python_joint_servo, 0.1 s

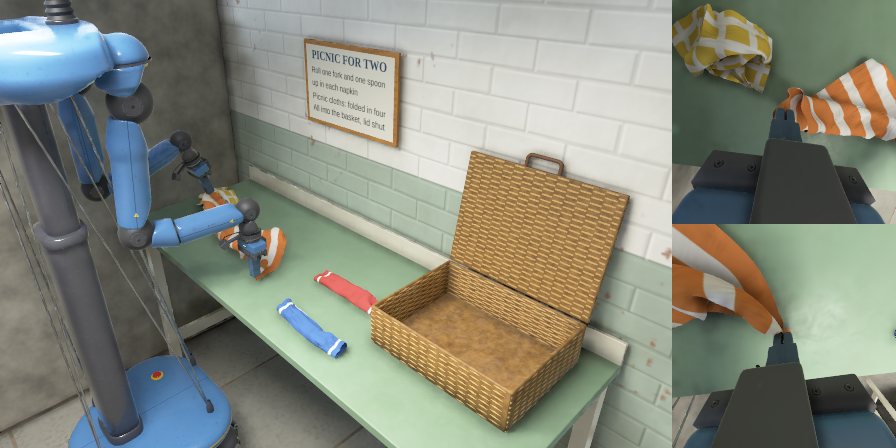R joints 16 -15 110 0 -96 -16, 333 -288 856, 0 1 -100, 0 -100 -1, 2. L joints -17 -8 125 -6 -98 15, 428 132 983, 34 0 -94, 0 -100 0, 2. Torso joints 782. Base. Camera -393 -1532 1772, 58 67 -47, 75 -67 -3
right.servo_j([0.285, -0.257, 1.924, 0.006, -1.669, -0.285])
right.gripper.move(0.002)
left.servo_j([-0.301, -0.145, 2.186, -0.106, -1.705, 0.269])
left.gripper.move(0.002)
torso.move(0.782)
base.move(0.000, 0.000, 0.000)

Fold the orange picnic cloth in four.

right.servo_j([0.292, -0.260, 1.927, 0.003, -1.674, -0.293])
right.gripper.move(0.003)
left.servo_j([-0.304, -0.152, 2.195, -0.107, -1.706, 0.271])
left.gripper.move(0.003)
